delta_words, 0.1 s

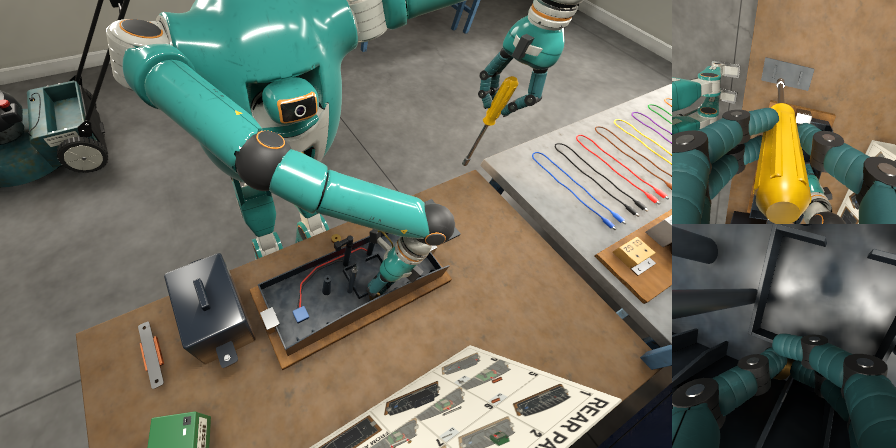R 129 692 291, -28 95 -11, 65 27 71, 0, tips 0 -7 144, 12 1 143, -12 11 147. L 331 378 534, 0 100 0, 61 0 -79, 13, tips 0 16 145, 12 -12 145, -12 -16 146. Base. Camera 742, 5 83 55, 100 -6 0

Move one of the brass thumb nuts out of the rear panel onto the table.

R left 1 up 5t500513493i500496498m500484493 L right 0 close 13t500481491i500512495m500519492 B500500500
